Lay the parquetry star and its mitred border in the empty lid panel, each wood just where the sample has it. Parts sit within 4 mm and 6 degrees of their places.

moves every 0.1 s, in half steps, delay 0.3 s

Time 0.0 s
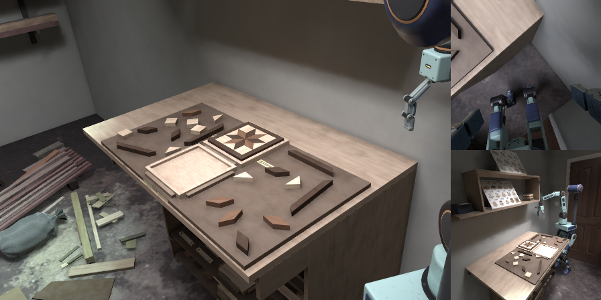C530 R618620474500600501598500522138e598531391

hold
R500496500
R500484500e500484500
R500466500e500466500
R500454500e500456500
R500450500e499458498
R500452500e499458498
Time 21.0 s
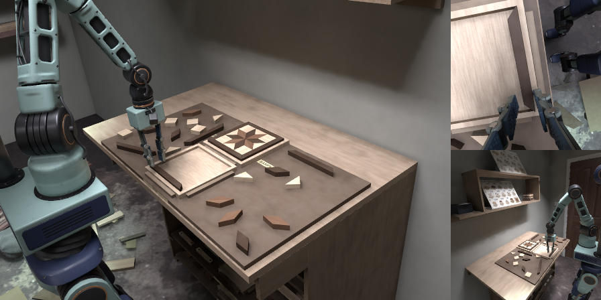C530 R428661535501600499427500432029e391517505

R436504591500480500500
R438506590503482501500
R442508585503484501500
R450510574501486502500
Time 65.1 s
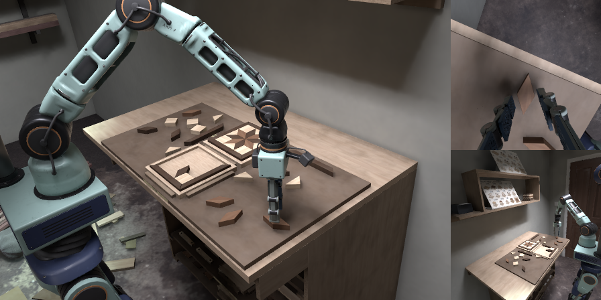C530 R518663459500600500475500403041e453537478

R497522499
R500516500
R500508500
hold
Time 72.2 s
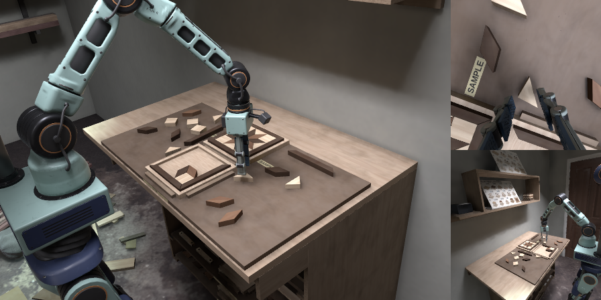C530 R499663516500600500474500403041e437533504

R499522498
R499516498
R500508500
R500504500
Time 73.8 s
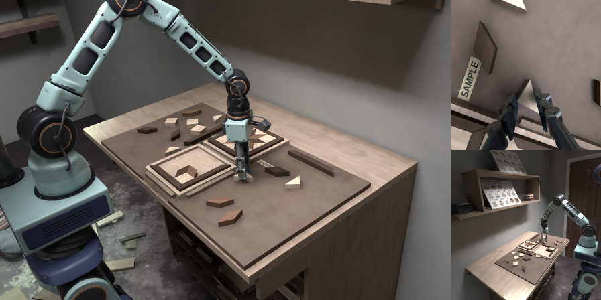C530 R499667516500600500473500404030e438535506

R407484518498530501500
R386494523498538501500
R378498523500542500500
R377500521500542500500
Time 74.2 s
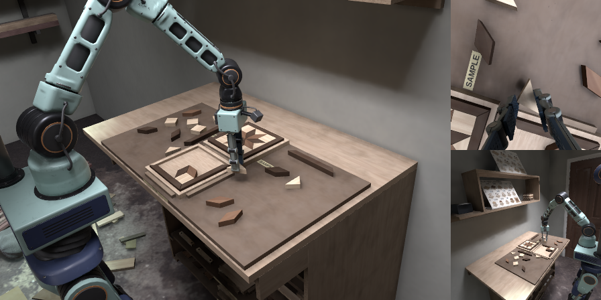C530 R492660517500600500466500406030e430529505

R377502521501542502500
R384506522499540503500
R398506518499534503500
R429506512501524502500
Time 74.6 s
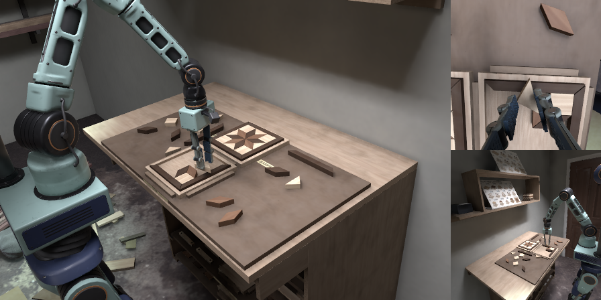C530 R466659522501600500439500421030e413521505

R462504505500514500500
R486502503
hold
hold
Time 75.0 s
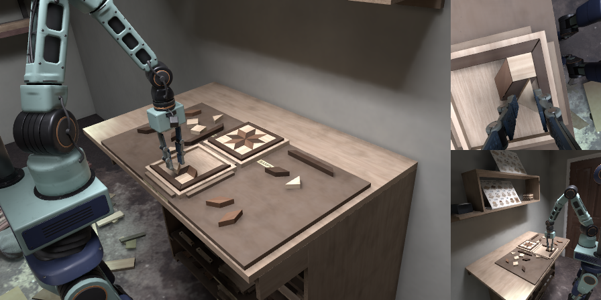C530 R445661526500600500421500438030e401518505

hold
hold
R500504500
R500510500
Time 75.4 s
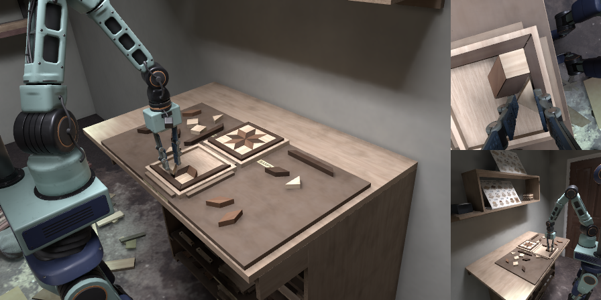C530 R443661526500600500420500440030e400517505

R500510500
R500510500
R501510497
R502510495
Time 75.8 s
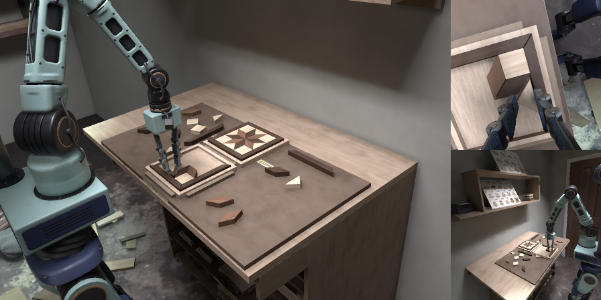C530 R443662526500600500420500440030e401518506

R501508493
R501508493
R503506496
hold
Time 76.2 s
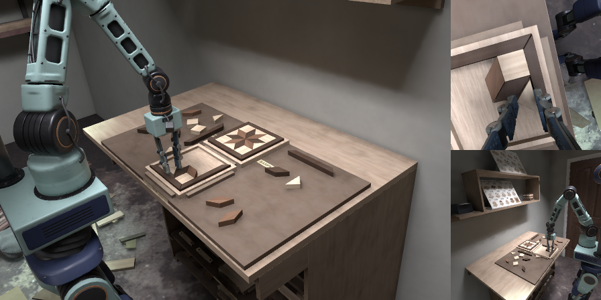C530 R443664526500600500420500440030e402519507

hold
R500500500500500500510
R500500500500500500506
hold
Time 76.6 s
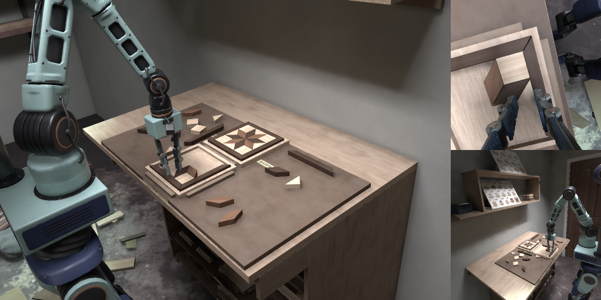C530 R443665525500600500420500440030e403519507

R500500500
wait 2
R500492500
R503486496
R514482485500494500500
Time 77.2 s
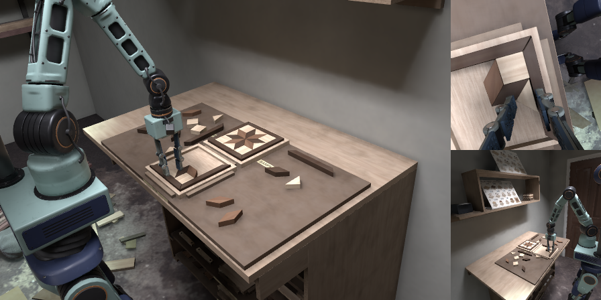C530 R443665525500600500420500440036e403519507

R529482470500488500505
R549486449501480502500
R566494430501474502500
R576498423500470500500
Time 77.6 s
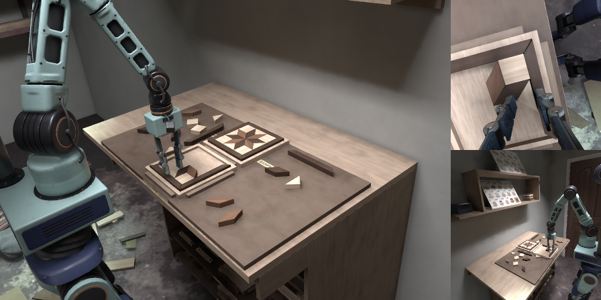C530 R444663523500600500421500439036e403518505

R577500420497470499500
R575502421497470499500
R573506422500468500500
R572508428500470500500
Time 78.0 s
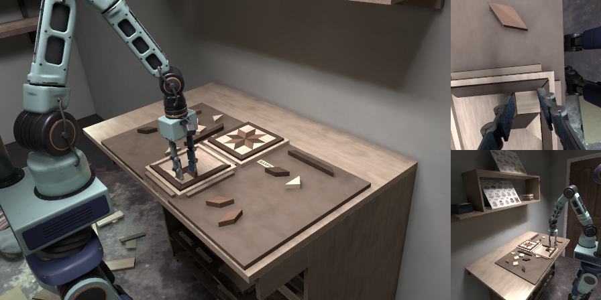C530 R458661510500600501434500425041e412517498

R564510434500474500500
R543508455499482498500
R523506476499492498500
R508502491499496498500
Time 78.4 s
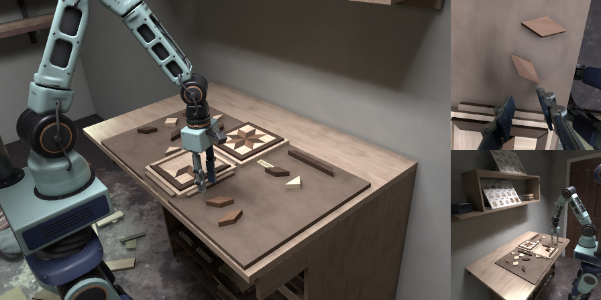C530 R474662493499600500452500412041e424520492

hold
hold
hold
R499510503
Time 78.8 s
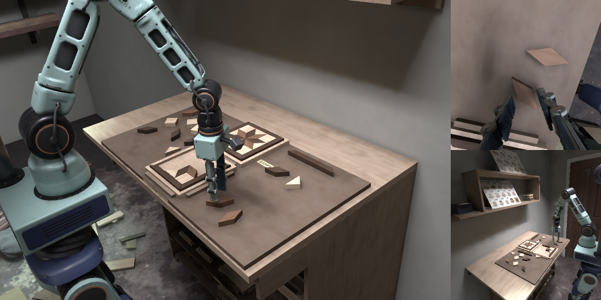C530 R480663486500600500461500408041e430522490

R499520503500502500500
R498524501
R500520500
R500516500
